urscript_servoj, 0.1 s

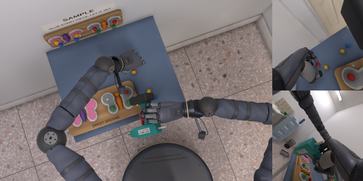R joints 63 41 -76 121 110 -18 -53, 390 84 944, 15 71 -69, -17 71 69, 22, tips 15 27 125, 21 64 125, 4 63 125, -12 62 122, -28 60 109. L joints 92 37 -103 81 116 -46 -40, 602 114 843, 1 0 -100, -32 95 -1, 3, tips 18 -33 106, 18 -58 108, 7 -44 66, -9 -40 59, -21 -40 54. Torso joints 599. Base. Camera 318 135 2164, 14 -2 -99, -13 -99 0
servoj([1.0949, 0.7074, -1.3343, 2.1188, 1.9143, -0.3222, -0.9200]) # right
rq_move(196) # right
set_thumb([0.015, 0.027, 0.125]) # right
set_index([0.021, 0.064, 0.125]) # right
set_middle([0.004, 0.063, 0.125]) # right
set_ring([-0.012, 0.062, 0.122]) # right
set_little([-0.028, 0.060, 0.109]) # right
servoj([1.5978, 0.6515, -1.8059, 1.4083, 2.0296, -0.8049, -0.6932]) # left
rq_move(248) # left
set_thumb([0.018, -0.033, 0.106]) # left
set_index([0.018, -0.058, 0.108]) # left
set_middle([0.007, -0.044, 0.066]) # left
set_ring([-0.009, -0.040, 0.059]) # left
set_little([-0.021, -0.040, 0.054]) # left
set_torso([0.599])
set_base([0.000, 0.000, 0.0000])

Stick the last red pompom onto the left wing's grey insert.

servoj([1.1053, 0.6858, -1.3346, 2.0977, 1.9106, -0.3232, -0.9133]) # right
rq_move(237) # right
set_thumb([0.014, 0.061, 0.111]) # right
set_index([0.020, 0.048, 0.119]) # right
set_middle([0.005, 0.056, 0.122]) # right
set_ring([-0.011, 0.057, 0.120]) # right
set_little([-0.027, 0.058, 0.108]) # right
servoj([1.6077, 0.7930, -1.8081, 1.5420, 2.0301, -0.8282, -0.7333]) # left
rq_move(255) # left
set_thumb([0.019, -0.036, 0.105]) # left
set_index([0.019, -0.054, 0.106]) # left
set_middle([0.007, -0.044, 0.065]) # left
set_ring([-0.009, -0.041, 0.057]) # left
set_little([-0.021, -0.040, 0.052]) # left
set_torso([0.598])
set_base([0.000, 0.000, -0.0001])
